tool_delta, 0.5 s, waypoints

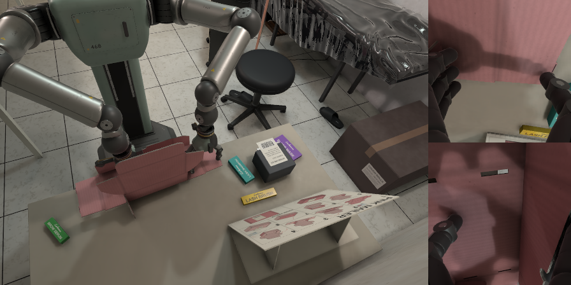R -239 870 486, 1 98 17, -42 -15 90, 93, tips 0 -56 145, 23 54 147, 0 54 147, -23 53 146. L 26 868 526, 2 98 -18, 91 6 42, 101, tips 0 60 145, 23 -57 147, 0 -58 147, -23 -58 147. Base. Camera 898, 6 81 58, 100 -7 0

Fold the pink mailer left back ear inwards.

R503499514494501500513t500486498i500500501m500499500r500501501 L518436505500490501499t500500500i500500500m500501500r500500499 B500500500
